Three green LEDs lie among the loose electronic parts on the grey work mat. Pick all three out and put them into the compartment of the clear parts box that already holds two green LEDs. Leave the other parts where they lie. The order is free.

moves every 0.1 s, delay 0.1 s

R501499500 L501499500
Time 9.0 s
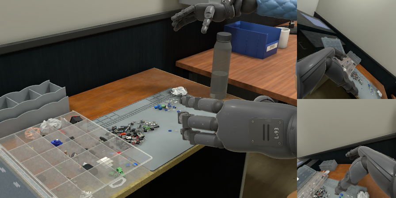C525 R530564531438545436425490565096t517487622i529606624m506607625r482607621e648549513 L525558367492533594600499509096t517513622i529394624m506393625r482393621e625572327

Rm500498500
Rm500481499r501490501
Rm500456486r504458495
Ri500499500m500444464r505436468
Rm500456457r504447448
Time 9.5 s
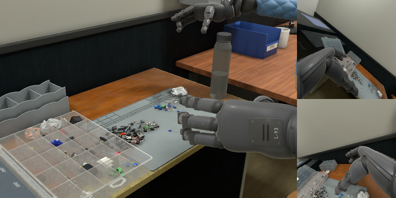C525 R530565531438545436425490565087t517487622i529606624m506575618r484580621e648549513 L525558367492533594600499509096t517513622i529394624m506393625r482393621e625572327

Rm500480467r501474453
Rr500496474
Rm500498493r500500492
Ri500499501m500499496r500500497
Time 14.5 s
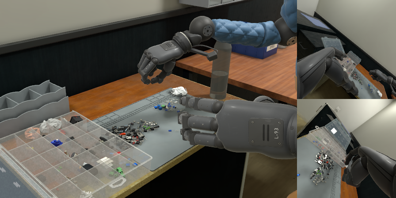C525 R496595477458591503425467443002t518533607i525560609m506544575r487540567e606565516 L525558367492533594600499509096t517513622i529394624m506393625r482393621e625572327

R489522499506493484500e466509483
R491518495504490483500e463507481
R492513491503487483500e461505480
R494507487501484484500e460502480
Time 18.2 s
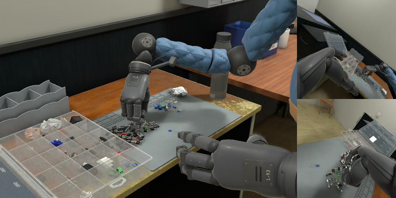C525 R490618464507600499461502408002t518533607i525560609m506544575r487540567e567583495 L525573367492533594600499509096t517513622i529394624m506393625r482393621e626582314

hold
hold
hold
hold
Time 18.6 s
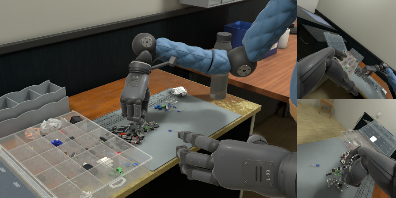C525 R490618464507600500461502408002t518533607i525560609m506544575r487540567e567583494 L525573367492533594600499509096t517513622i529394623m506393625r482393621e626582314

hold
R513503503501502503500t500503500i500497500
R524507506502503505500t500505499i499495498m500500499r500500499
R526510506501503504500t500502500i500498500m500500501r500500499
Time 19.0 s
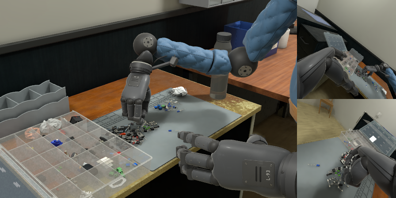C525 R492619465505600500460502408002t518533607i525559609m506544575r487540567e570584495 L525573367492533594600499509096t517513622i529394623m506393625r482393621e626582314

R520510505501502503500t501505498i500495498m500500499
R512507503501501502500t501510495i499491495m500500497r500500497
Rt500501500i500499500m500500499r500500501
R501499500t499496502i500504502m500500501 L501499500
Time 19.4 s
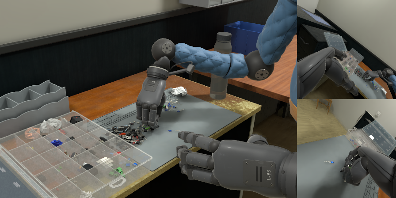C525 R501623467500600502457502410000t518540605i525553607m506544574r487540565e582587497 L525573367492533594600499509096t517513622i529394624m506393625r482393621e626582314

hold
hold
hold
hold
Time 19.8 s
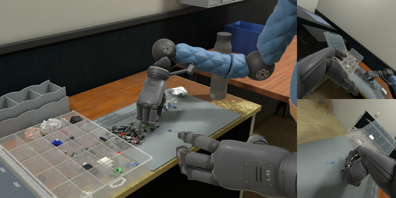C525 R501623467500600502457502410000t517536607i525556609m506544574r487540567e582587497 L525573367492533594600499509096t517513622i529394624m506393625r482393621e626582314

R500500500
R500502499e498501495
R501503499499499500500
R501503500
R501503500500500500500
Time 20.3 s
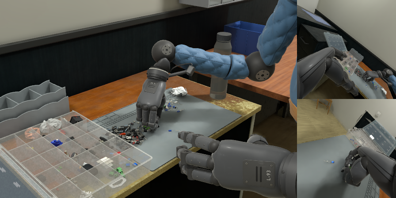C525 R500625467500600501458501409000t517536607i525557609m506544575r487540567e582588496 L525573367492533594600499509096t517513622i529394624m506393625r482393621e627582314

R501503500
R501504500
R501504500
R501499500
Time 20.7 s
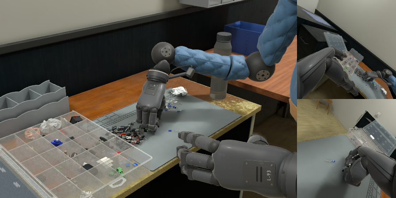C525 R500626467500600501458501409000t517536607i525556608m506544575r487540567e582588496 L525573367492533594600499509096t517513622i529394624m506393625r482393621e627582314

Rt500499502i500501501
hold
hold
hold
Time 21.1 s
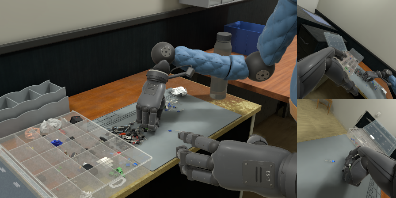C525 R500626467500600501458501409000t518536607i525557609m506544575r487540567e582588496 L525573367492533594600499509096t517513622i529394624m506393625r482393621e626582314

hold
Rt500502501i500497500
Rt500504500i500495500
R501500501
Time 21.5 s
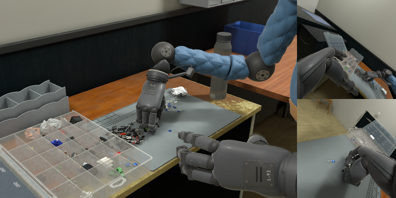C525 R500626467500600501458501409000t518536607i525557609m506544575r487540567e582588496 L525573367492533594600499509096t517513622i529394624m506393625r482393621e627582314

Rt500504500i500496500
Rt500499500i500499500
R501499501t500501499i500498499m500500499r500500498
Rt500503499i500496498m500500497r500500497
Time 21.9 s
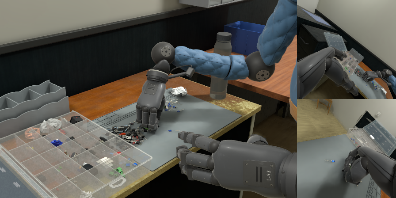C525 R500626467500600501458501409000t518541607i524552609m506544575r487540567e582588496 L525573367492533594600499509096t517513622i529394623m506393625r482393621e627582314

R501499501t500503499
Rm500500497r500500497
Rm500500497r500500497
Rm500500497
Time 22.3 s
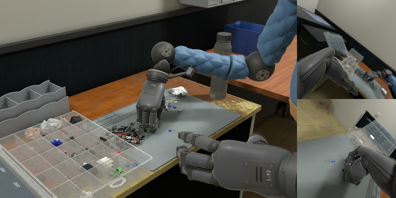C525 R500626467500600501458501409000t518540607i524551609m506544572r487540564e582588496 L525573367492533594600499509096t517513622i529394623m506393625r482393621e627582314

R501497500m500500497r500500497
R501494500m500500497r500500497
R501491500m500500497
R501490500m500500497r500501498
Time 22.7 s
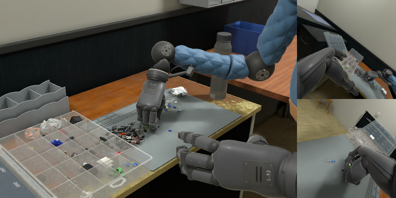C525 R500625467501600501458502409000t518540607i524551609m506544568r487540560e582587496 L525573367492533594600499509096t517513622i529394623m506393625r482393621e627582314

R501488500
R501488501r500502499
R500492501
R501496500
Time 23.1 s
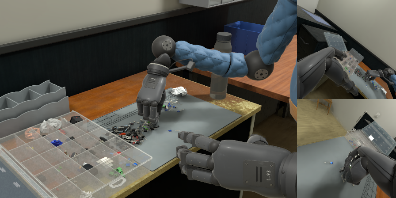C525 R501621467500600501458501409000t518540607i524551609m506544565r487541558e581587497 L525573367492533594600499509096t517513622i529394624m506393625r482393621e627582314

hold
R501499500
R500498499
R497490497500501503500
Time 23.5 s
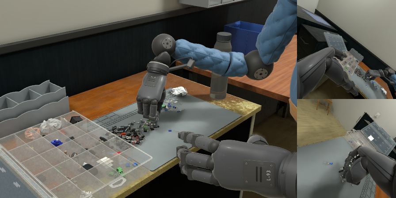C525 R501620467500600501458502409000t518540607i524551609m506544565r487542558e581587497 L525573367492533594600499509096t517513622i529394623m506393625r482393621e627582314

R494482493500503507500
R488479488498506512500
R483480484497508515500
R481483482496509516500
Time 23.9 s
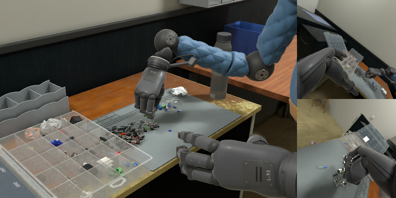C525 R497614464490600501454496412000t518540607i524551609m506544565r487542558e582588495 L525573367492533594600499509096t517513622i529394623m506393625r482393621e627582314

R479487481495509516500e506505484
R478490480494508516500e505503488
R477491478493508515500e503502493
R474493476491509514500e498500498
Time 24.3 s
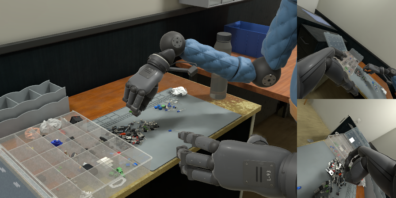C525 R486608456467594496445477419000t518540607i524551609m506544565r487542558e585590489 L525573367492533594600499509096t517513622i529394623m506393625r482393621e627582314

R470495474490509513500e492500495
R466497471490510507500e480498488
R463499468491511500500e468495484
R463500468493511493500e459490483
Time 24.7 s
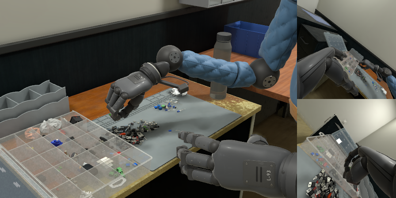C525 R472606444451587489440458432000t518540607i524551609m506544565r487542558e581590486 L525573367492533594600499509096t517513622i529394624m506393625r482393621e627582314

R465501471496510487500e453486483
R469502475498509484500e451481483
R471503478500509483500e453477483
R473504478501509484500e453472481
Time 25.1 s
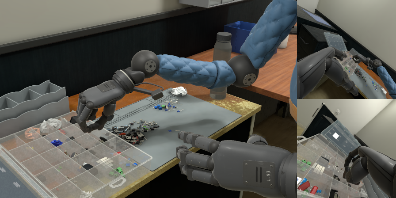C525 R459607432462592489426463444000t518540607i524551609m506544565r487542558e562584478 L525573367492533594600499509096t517513622i529394624m506393625r482393621e627582314

R474506479502509484500e455468480
R477509481503508485500e458464478
R479510484504508487500e462461473
R483511487503506490500
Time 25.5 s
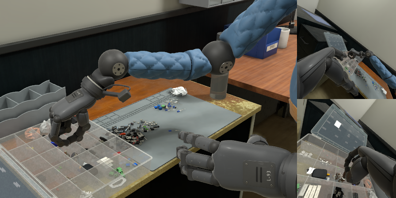C525 R446612421488599496411488456000t518540607i524551609m506544565r487542558e542570470 L525573367492533594600499509096t517513622i529394624m506393625r482393621e627582314

R489512490502504493500
R496510495501502496500t500502499i500498498m500500501r500499501
R500503499t500498500i500503500m500500505r500499505
Rt500494500i501507500m500500506r500498507
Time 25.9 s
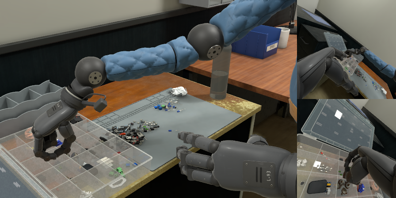C525 R441617417500600500408500462000t518540607i524551609m506544565r487542558e533557459 L525573367492533594600499509096t517513622i529394623m506393625r482393621e627582314

Rt500492501i501509501m500500506r500498507
Rm500500506r500499505
Rt500497500i500503500
hold
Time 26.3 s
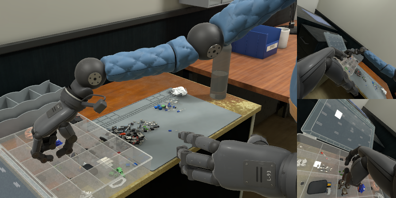C525 R441617417500600500408500462001t517534608i525559609m506544572r487540566e533557459 L525573367492533594600499509096t517513622i529394624m506393625r482393621e627582314

hold
hold
hold
hold
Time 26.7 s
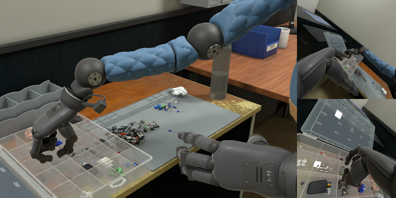C525 R441617417500600500408500462002t517533607i525559609m506544575r487540567e533557459 L525573367492533594600499509096t517513622i529394624m506393625r482393621e627582314

hold
hold
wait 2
R506490505499501503500
R512483511499502507500
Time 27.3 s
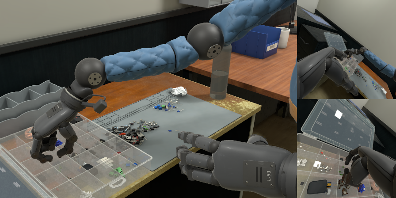C525 R441617417500600500408500462002t517533607i525559609m506544575r487540567e533557459 L525573367492533594600499509096t517513622i529394624m506393625r482393621e627582314

R517483515498502511500e524533532
R520485517497502513500e528532534
R524488519496502515500e534531533
R527489521496503517500
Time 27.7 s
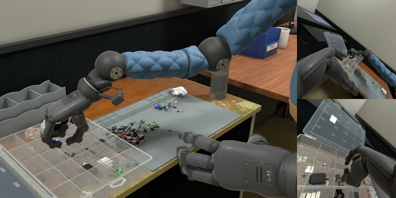C525 R446610423485599497408485465002t517533607i525560609m506544575r487540567e543571472 L525573367492533594600499509096t517513622i529394623m506393625r482393621e627582314

R529491523496503518500
R530492524497503518500
R532493527498504517500
R536495531499505515500
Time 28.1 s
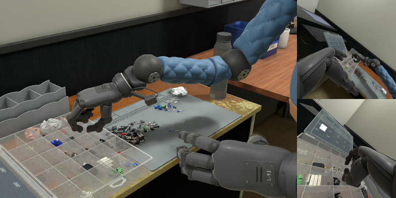C525 R456607431462592493413462470002t517533607i525560609m506544575r487540567e563583485 L525573367492533594600499509096t517513622i529394623m506393625r482393621e627582314

R539498534501506509500
R539499534503506500500
R536501533505506492500
R532503531506505486500
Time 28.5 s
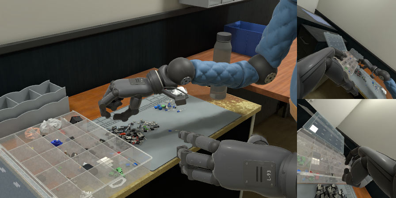C525 R473605446448585498417449476002t517533607i525560609m506544575r487540567e584589493 L525573367492533594600499509096t517513622i529394623m506393625r482393621e627582314

R529506528506504483500
R527508525505504482500
R526512523504504482500
R523516521504504482500
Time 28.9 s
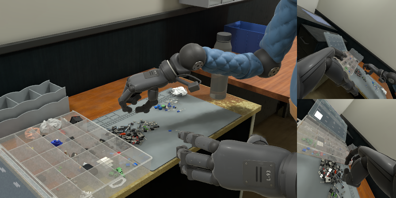C525 R487608459469595508407471479002t517533607i525560609m506544575r487540567e588586502 L525573367492533594600499509096t517513622i529394624m506393625r482393621e626582314

R518518517503503485500
R512519512502502490500
R507514506501501494500
R503505502
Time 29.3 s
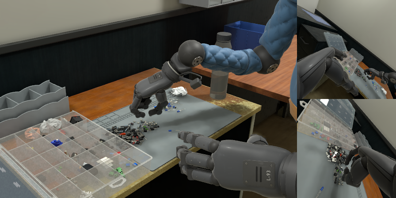C525 R495616467490599514402493482002t517533607i525560609m506544575r487540567e589585505 L525573367492533594600499509096t517513622i529394623m506393625r482393621e626582314

hold
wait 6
R500499500
hold
hold
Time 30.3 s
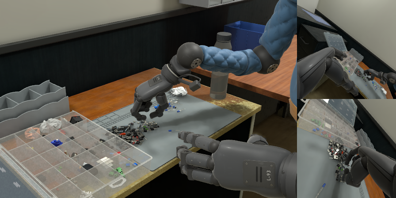C525 R495618468493599514402495483002t517533607i525560609m506544575r487540567e589585505 L525573367492533594600499509096t517513622i529394623m506393625r482393621e627582314

R501500499
R503502498497500500500
R505505498494501499500
R507508498491502499500
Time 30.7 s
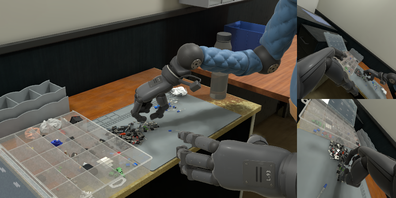C525 R496619467493599511402495483002t517533607i525560609m506544575r487540567e589585505 L525573367492533594600499509096t517513622i529394624m506393625r482393621e627582314

R508509497489502499500
R507510497492501499500
R504509499496500499500
R502505499498500500500
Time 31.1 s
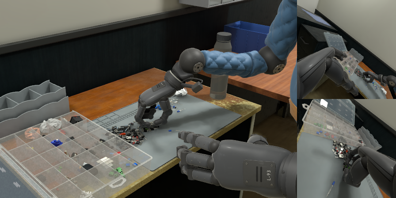C525 R499624465495600499401495486002t517533607i525560609m506544575r487540567e594586505 L525573367492533594600499509096t517513622i529394623m506393625r482393621e627582314

R501501500
hold
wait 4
R501500501
R501502501500500499500
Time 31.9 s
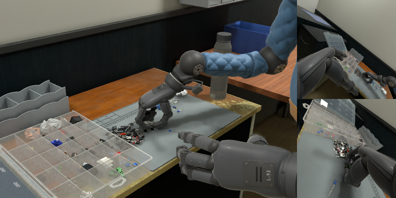C525 R499625465495600497401495486002t517533607i525560609m506544575r487540567e595586505 L525573367492533594600499509096t517513622i529394623m506393625r482393621e626582314

R501504500
R500504499
R501504500
R502505500
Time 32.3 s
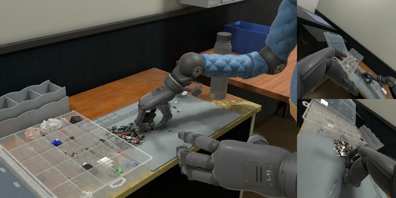C525 R499626465496600497401495486002t518533607i525559608m506544575r487540567e594586505 L525573367492533594600499509096t517513622i529394623m506393625r482393621e626582314

R501499500500500500500
Ri500501502
Rt500500501i500501502
hold
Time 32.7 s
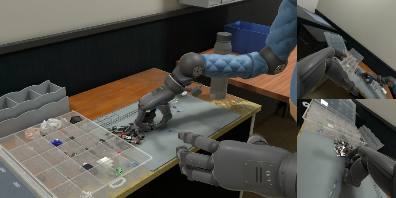C525 R499626465495600497401495486002t517533607i525558608m506544575r487540567e595586505 L525573367492533594600499509096t517513622i529394624m506393625r482393621e626582314

hold
Ri500502501
Rt500502500i500499501
Rt500505500i500495500
hold
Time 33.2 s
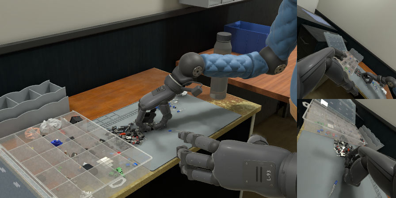C525 R499626465495600497401495486000t517534608i525558609m506544575r487540567e595586505 L525573367492533594600499509096t517513622i529394623m506393625r482393621e626582314

R502500501t500504500i500495500
Rt500500499i500499499
Rt501502498i500497497m500500498r500500498
Rt501503498i500496497m500500497r500500497
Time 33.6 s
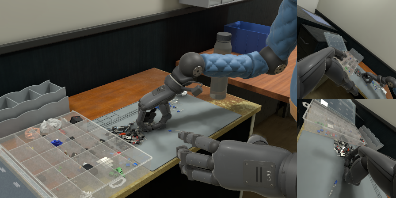C525 R499626465495600497401495486000t517536608i525556610m506544575r487540567e595586505 L525573367492533594600499509096t517513622i529394624m506393625r482393621e626582314

hold
Rm500500497r500500497
Rm500500497r500500497
hold
Rm500500497r500500497
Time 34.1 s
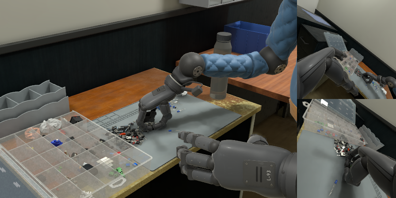C525 R499626465495600497401495486000t517536607i525556609m506544571r487540563e595586505 L525573367492533594600499509096t517513622i529394623m506393625r482393621e626582314

hold
Rm500500497r500501498
R501499500
R501497500
R503497499m500501498r500501499
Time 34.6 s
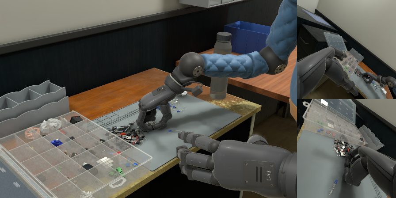C525 R499626465496600497401495486000t517536607i525555609m506544566r487541559e595586505 L525573367492533594600499509096t517513622i529394623m506393625r482393621e626582314

R507497498
R510498496
R510501496
R507502498t500502499i500498499
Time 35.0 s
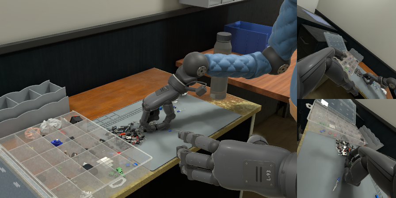C525 R502626464496600497401495486000t517536608i525555609m506545565r487542559e597586505 L525573367492533594600499509096t517513622i529394624m506393625r482393621e626582314

Rt500501500i500499500
R502500500t500499500i500501500
Rt500498500i500502500
Rt500496500i500503499
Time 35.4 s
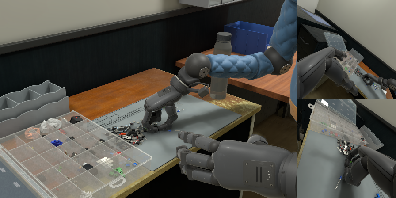C525 R503626464495600497401495486000t517536607i525556609m506545565r487542559e598586505 L525573367492533594600499509096t517513622i529394624m506393625r482393621e627582314

Ri500502500
Rt500497501
Rt500498501
Rt500498501
